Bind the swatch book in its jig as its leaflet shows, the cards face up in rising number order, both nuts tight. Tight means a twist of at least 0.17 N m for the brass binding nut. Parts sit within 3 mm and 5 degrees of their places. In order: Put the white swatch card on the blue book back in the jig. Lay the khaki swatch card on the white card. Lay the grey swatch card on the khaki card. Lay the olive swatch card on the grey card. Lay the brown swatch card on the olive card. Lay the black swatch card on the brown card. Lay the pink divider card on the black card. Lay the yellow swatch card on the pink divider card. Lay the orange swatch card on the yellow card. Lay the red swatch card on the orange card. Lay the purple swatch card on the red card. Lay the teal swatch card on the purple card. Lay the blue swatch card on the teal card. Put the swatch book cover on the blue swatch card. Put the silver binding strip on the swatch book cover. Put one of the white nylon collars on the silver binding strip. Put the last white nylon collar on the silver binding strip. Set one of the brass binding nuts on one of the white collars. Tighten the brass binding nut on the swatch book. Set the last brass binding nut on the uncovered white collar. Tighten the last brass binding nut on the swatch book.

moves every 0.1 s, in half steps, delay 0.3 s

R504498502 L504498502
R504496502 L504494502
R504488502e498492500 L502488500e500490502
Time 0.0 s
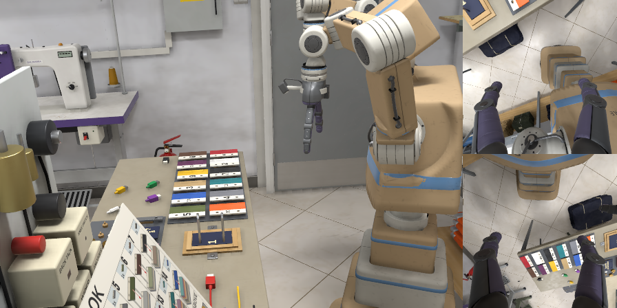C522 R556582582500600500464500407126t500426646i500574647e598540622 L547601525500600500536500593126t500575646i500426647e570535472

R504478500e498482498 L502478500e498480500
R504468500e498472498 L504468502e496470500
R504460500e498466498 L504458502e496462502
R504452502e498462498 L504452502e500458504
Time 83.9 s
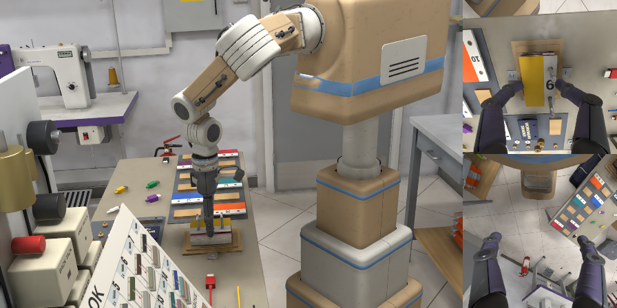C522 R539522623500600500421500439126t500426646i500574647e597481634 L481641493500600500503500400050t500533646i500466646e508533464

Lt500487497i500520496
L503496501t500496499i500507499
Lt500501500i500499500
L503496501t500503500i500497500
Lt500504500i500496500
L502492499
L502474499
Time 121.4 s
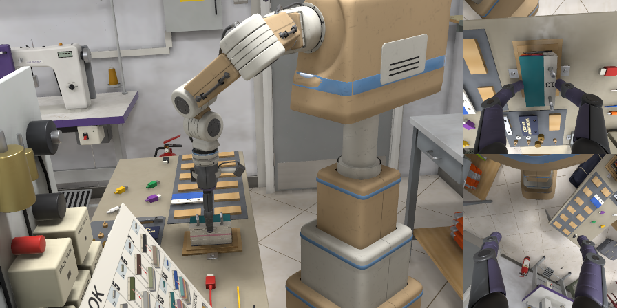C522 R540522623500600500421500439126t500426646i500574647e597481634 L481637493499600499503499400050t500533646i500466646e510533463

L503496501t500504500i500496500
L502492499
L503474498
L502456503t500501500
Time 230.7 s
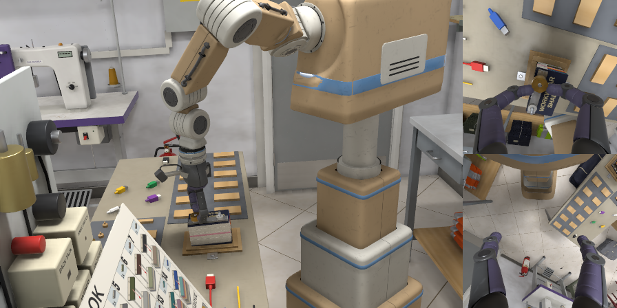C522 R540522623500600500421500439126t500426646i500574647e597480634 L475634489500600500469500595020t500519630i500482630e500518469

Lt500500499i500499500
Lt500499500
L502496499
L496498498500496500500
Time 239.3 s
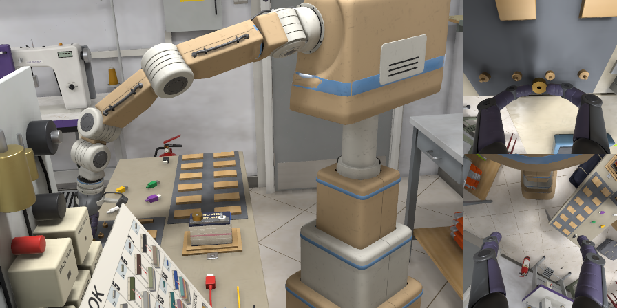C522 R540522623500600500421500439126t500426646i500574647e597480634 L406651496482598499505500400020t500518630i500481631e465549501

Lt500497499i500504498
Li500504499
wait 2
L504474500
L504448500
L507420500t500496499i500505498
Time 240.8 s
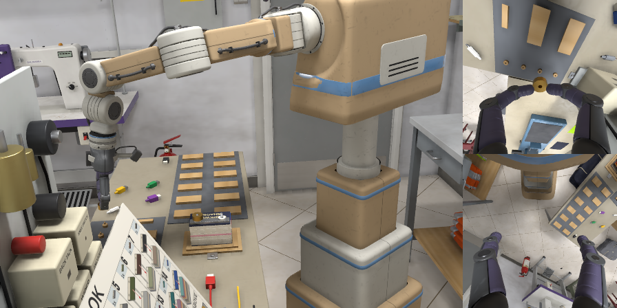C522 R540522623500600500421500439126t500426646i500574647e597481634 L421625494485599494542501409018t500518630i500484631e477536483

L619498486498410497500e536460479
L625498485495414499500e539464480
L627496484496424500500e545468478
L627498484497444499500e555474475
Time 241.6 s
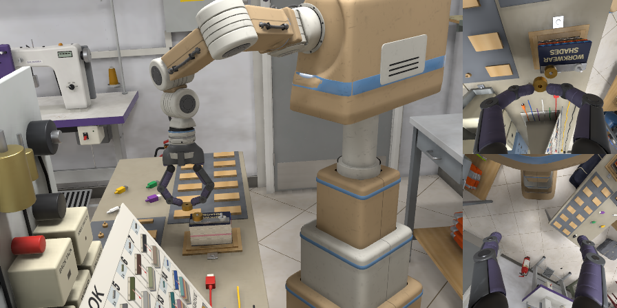C522 R540522623500600500421500439126t500426646i500574647e597481634 L472625487500598482600500500017t500518630i500484631e499524468

L527512496
L512508497
L506502499
hold
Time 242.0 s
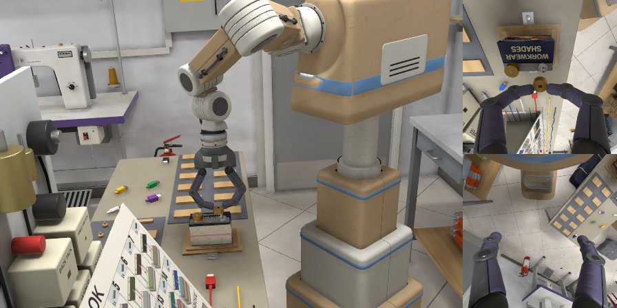C522 R540522623500600500421500439126t500426646i500574647e597481634 L487627485500598482600500504017t500518630i500484631e509522465

hold
L503498501
L502498503
L502496508
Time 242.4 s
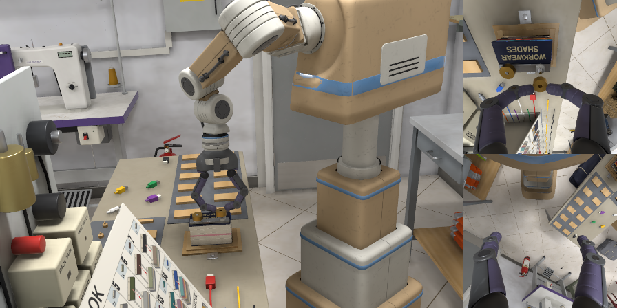C522 R540522623500600500421500439126t500426646i500574647e597481634 L488628485501598482600500505017t500518630i500484631e510523464

L503496510
L503496510
L503498510
L503498510
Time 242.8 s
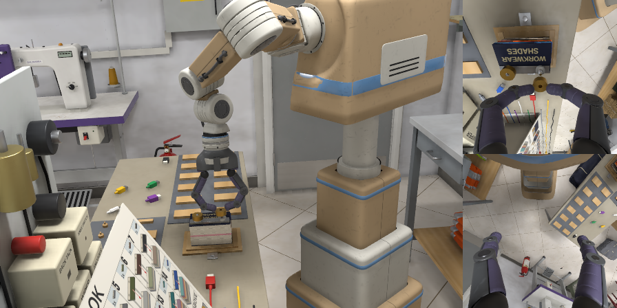C522 R540522623500600500421500439126t500426646i500574647e597481634 L488628486501598482600500505017t500518630i500484631e509523464

L503496510
L503496510
L503502505
L502506503
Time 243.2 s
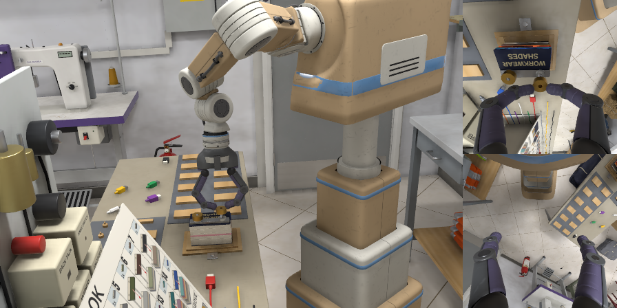C522 R540522623500600500421500439126t500426646i500574647e597481634 L488628488501598482600500505017t500518630i500484631e507523465

L503508501
L503508501
L503508501
L503504501
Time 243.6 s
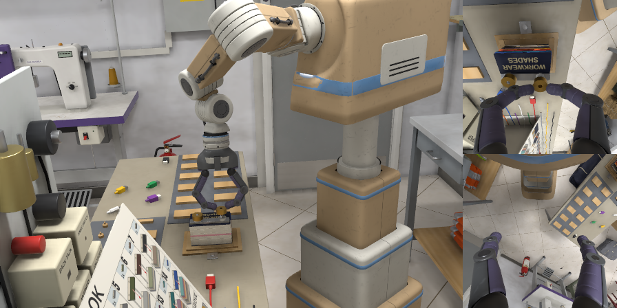C522 R540522623500600500421500439126t500426646i500574647e597481634 L488629489501598482600500505017t500518630i500484631e505524466

L502502499
hold
L503496501
hold
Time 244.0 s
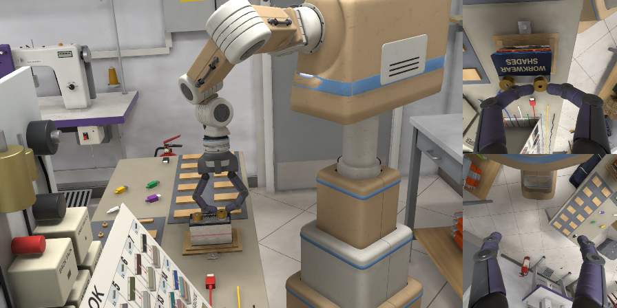C522 R540522623500600500421500439126t500426646i500574647e597481634 L488631489501598482600500505017t500518630i500484631e504525466

hold
hold
hold
hold
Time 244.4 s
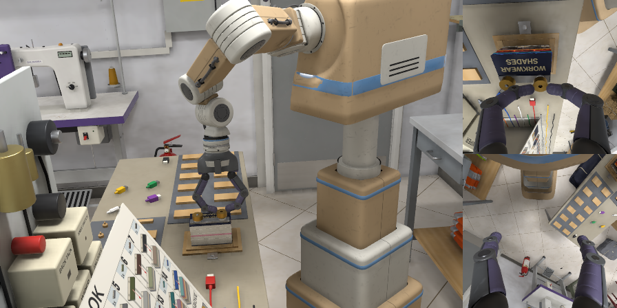C522 R540522623500600500421500439126t500426646i500574647e597481634 L488631489501598482600500505017t500518630i500484631e504525466

Lt500494497i500508495
Lt500498499i500504498
Lt500501500i500499500
Lt500503500i500497500
Lt500505500i500495500
Lt500504500i500495500
L503498498t500502500
hold
Lt500499500
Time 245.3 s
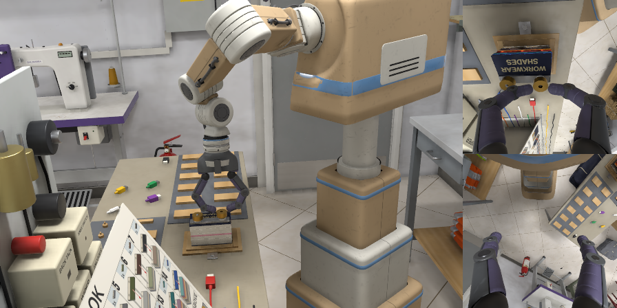C522 R540522623500600500421500439126t500426646i500574647e597481634 L488631489501598482600500505024t500522630i500481631e504525466

L503498501504500500500
L503498501512500500500
L503498501517500502500
L503500498523500503500
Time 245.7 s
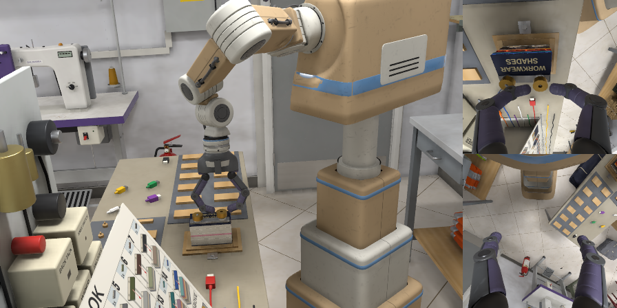C522 R540522623500600500421500439126t500426646i500574647e597481634 L488631489501598483600500504027t500522630i500479631e504525466

L503500498520500502500
L503498498513500502500
L503496501507500500500
hold
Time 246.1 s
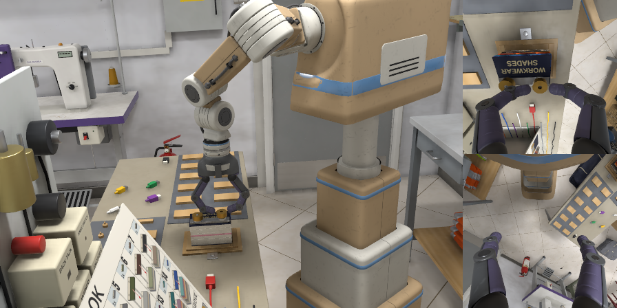C522 R540522623500600500421500439126t500426646i500574647e597481634 L488632489500600496600500505027t500522630i500479631e513525463

L503498501
hold
hold
L503496501500502500500t500496500i500504500
Lt500495500i500506500
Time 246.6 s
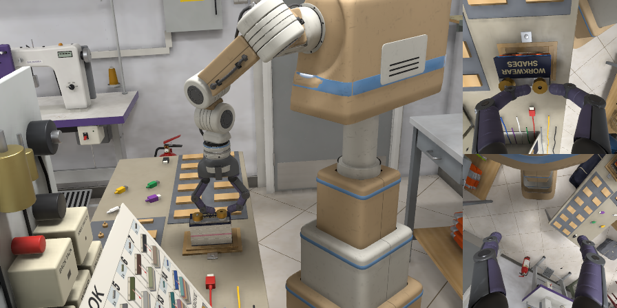C522 R540522623500600500421500439126t500426646i500574647e597481634 L488632490500600500600500505027t500522630i500479631e518525462

L503498501500504500500
L502498499500508500500t500497500i500504500
L502498499500520500500t500501499i500503498
L502498499500536500500t500499498i500506497
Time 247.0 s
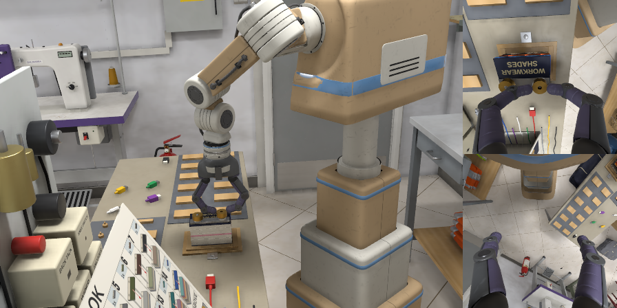C522 R540522623500600500421500439126t500426646i500574647e597481634 L488632490500600500600500503020t500518630i500482631e518525462

L503498498500566500500e500500500
L504498500500594500500t500497499
L504498500500606500500
L504498500500608500500e494496501
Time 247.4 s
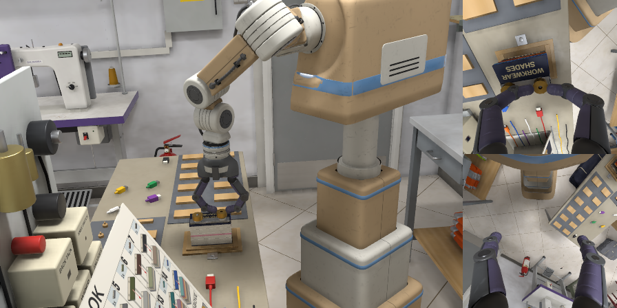C522 R540522623500600500421500439126t500426646i500574647e597481634 L488632490500600500598500482019t500519629i500483630e517524462

L504498500501608502500t500496499i500507498
L503498501501610502500
L503498501500610500500t500496498i500508496e492500502
L503500501500610500500t500495497i500509495
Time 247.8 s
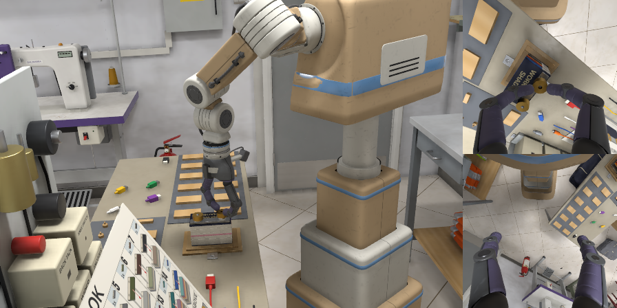C522 R540522623500600500421500439126t500426646i500574647e597481634 L488632490500600500557500418018t500518630i500483631e516523463

L502500499500612500500t500494497i500511495
L502498499498610501500
L502498499499608503500e497498502
L502500499501610502500
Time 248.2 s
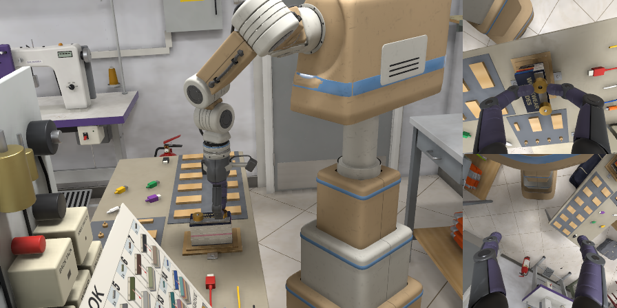C522 R540522623500600500421500439126t500426646i500574647e597481634 L488632490501600500479501402018t500518629i500483631e516522463

L502500499500610500500
L502498499500610500500e492498502
L502498499500610500500
L502500499500608500500
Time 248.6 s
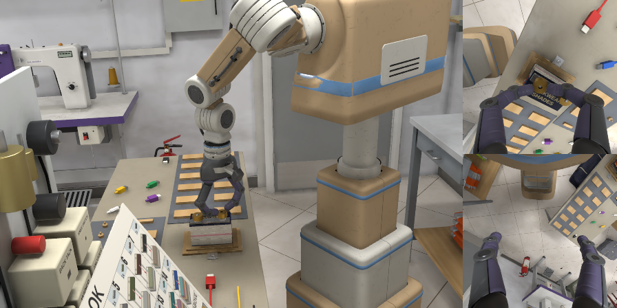C522 R540522623500600500421500439126t500426646i500574647e597481634 L488632490500600500414500448018t500518630i500483631e514520464

L503500501500610500500e494498501
L501500502501612502500
L501500502501610502500
L501500502500612500500e494498501
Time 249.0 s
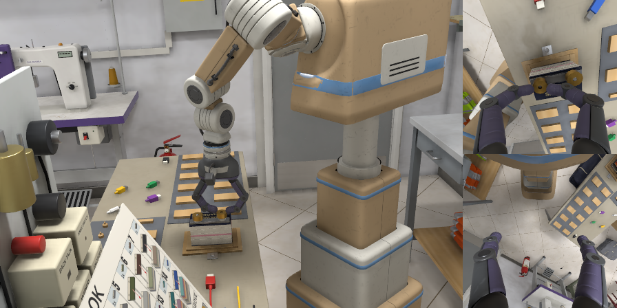C522 R540522623500600500421500439126t500426646i500574647e597481634 L488632489501600500404501527018t500518630i500483631e513519464

L501500502500610500500
L501498502501608502500
L501500502501610502500e494498501
L501500502500604500500
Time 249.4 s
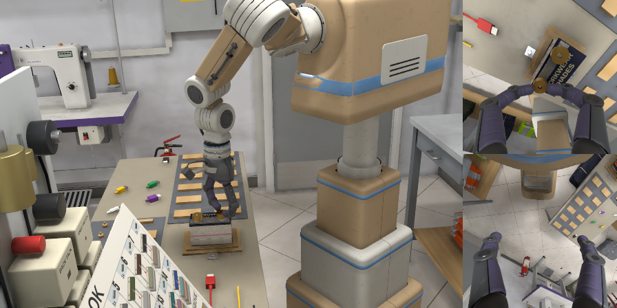C522 R540522623500600500421500439126t500426646i500574647e597481634 L488632489500600499454501589018t500518630i500483631e512518465

L501500502500564500500
L502498503500524500500
hold
L501500502
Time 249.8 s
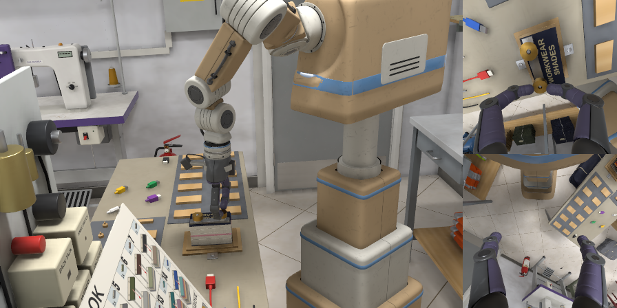C522 R540522623500600500421500439126t500426646i500574647e597480634 L488632489500600499527501596018t500518630i500483631e511517465

hold
L503496501500500500500
hold
L503498501
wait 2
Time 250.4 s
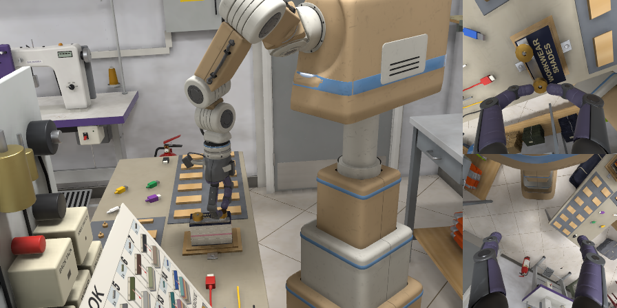C522 R540522623500600500421500439126t500426646i500574647e597480634 L488632489500600499532501595018t500518630i500484631e510516466

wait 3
Lt500494498i500510495
L503498501500496500500t500497499i500505498
L502500499501490502500t500501500i500500501
L502500499501480502500t500503500i500498500
L502500499500466500500t500505500i500495500
L503500501500434500500
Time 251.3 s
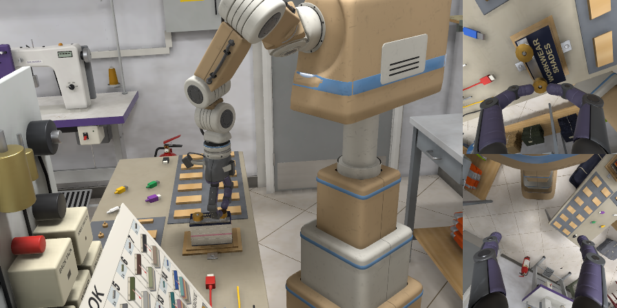C522 R540522623500600500421500439126t500426646i500574647e597480634 L488632489500600499531500595018t500518630i500483631e510516466

L503498501500404500500t500501500i500496500e504508495
L503496501500390500500
L503496498500388500500
L503496501500390500500i500500499e507508496
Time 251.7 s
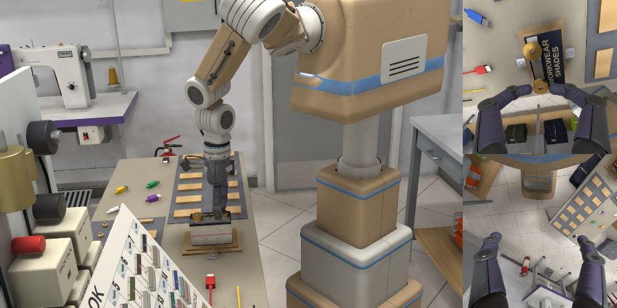C522 R540522623500600500421500439126t500426646i500574647e597480634 L488632489500600500503500600026t500523630i500480631e510517466

L503498501500388500500
L504498500500384500500
L503498498500386500500e505506497
L503496501500386500500
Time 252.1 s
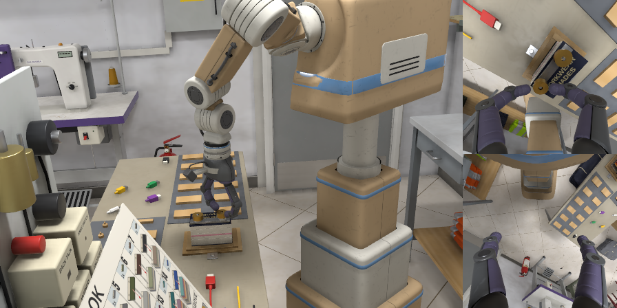C522 R540522623500600500421500439126t500426646i500574647e597480634 L488632489500600500429500571027t500522630i500478631e512518465

L503496501500388500500e503508498
L503496501500386500500
L502498499500388500500e505510497
L502498499500386500500
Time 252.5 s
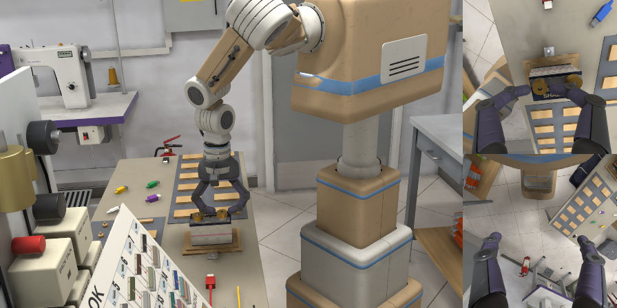C522 R540522623500600500421500439126t500426646i500574647e597480634 L488632489500600500400500494027t500522630i500479630e513519464

L503498501500388500500
L503496501500388500500e503510498
L504496500500386500500
L503498498500386500500
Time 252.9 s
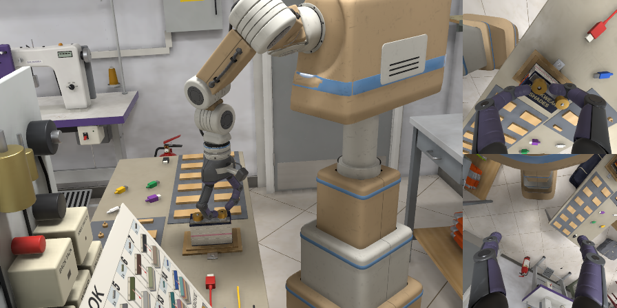C522 R540522623500600500421500439126t500426646i500574647e597481634 L488632489500600500438500421027t500522630i500479630e515521463

L502498499500388500500e502510496
L503498501500386500500
L503498501500386500500
L503498501500386500500e503508498
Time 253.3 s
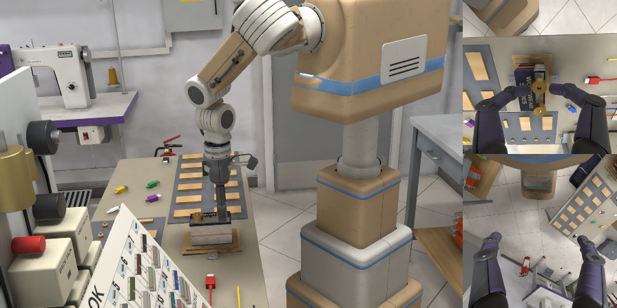C522 R540522623500600500421500439126t500426646i500574647e597481634 L488632489500600500516500401027t500522630i500479630e516522463

L502496499500388500500
L502496499500388500500
L504496500501386502500e508508498
L503498501501388502500
